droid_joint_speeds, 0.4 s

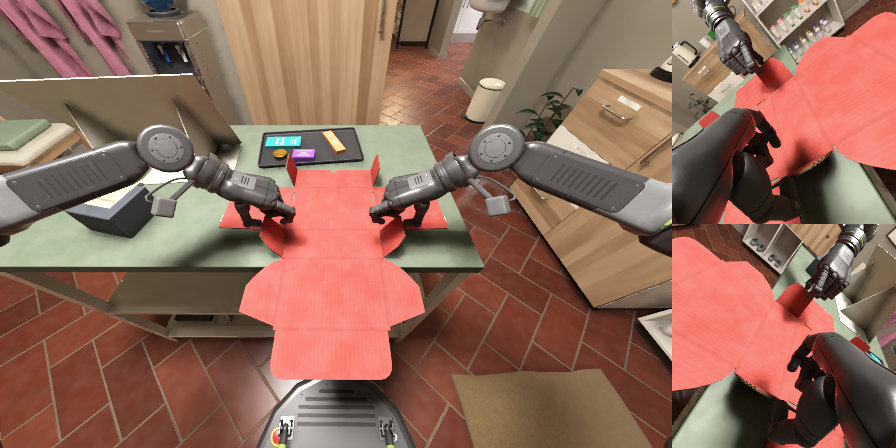R joints 98 53 -86 104 118 -58 -45, 468 -123 59, 1 11 -99, 2 99 11, 22, tips 16 22 104, 16 75 108, 6 43 74, -10 40 66, -21 39 60. L joints 103 56 -93 105 121 -56 -48, 466 142 59, 2 -11 -99, -5 99 -11, 23, tips 15 -22 105, 16 -75 107, 6 -43 74, -10 -40 66, -21 -39 59. Torso joints 170. Base. Head 0 41. Camera 163 0 444, 62 0 -78, 1 -100 0

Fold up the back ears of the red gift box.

[0.02, -0.14, -0.02, 0.05, -0.16, 0.14, 0.29, 0.76, 0.002, -0.010, 0.007, 0.000, -0.004, 0.001, 0.000, 0.000, 0.000, 0.000, 0.000, 0.000, 0.000, 0.000, 0.000, 0.04, -0.15, -0.02, 0.04, -0.15, 0.12, 0.31, 0.77, 0.002, 0.003, 0.003, 0.001, 0.006, 0.000, 0.000, -0.002, 0.000, 0.000, 0.000, 0.000, 0.000, 0.000, 0.000, -0.001, 0.000, 0.000, 0.000, 0.00, 0.00]
